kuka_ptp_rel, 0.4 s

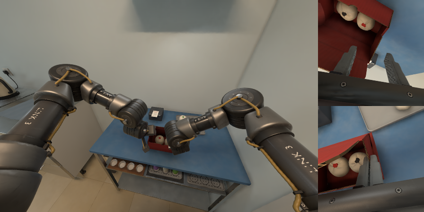R joints 97 -6 -122 103 -75 -42 29, 571 -30 124, 71 -3 -71, -8 -100 -4, 1. L joints 105 21 -114 126 -70 -35 23, 533 140 186, 58 -8 -81, -11 98 -18, 55. Torso joints 778. Base. Camera 137 15 670, 80 14 -58, 17 -99 0

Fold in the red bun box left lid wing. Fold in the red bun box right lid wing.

R: PTP_REL {A1 0.09, A2 0.12, A3 0.09, A4 -0.09, A5 0.16, A6 0.14, A7 -0.32}
R: GRIP(1.4)
L: PTP_REL {A1 5.45, A2 8.19, A3 8.63, A4 3.96, A5 6.70, A6 14.25, A7 18.20}
L: GRIP(64.0)
SET_torso({t1 -1.3})
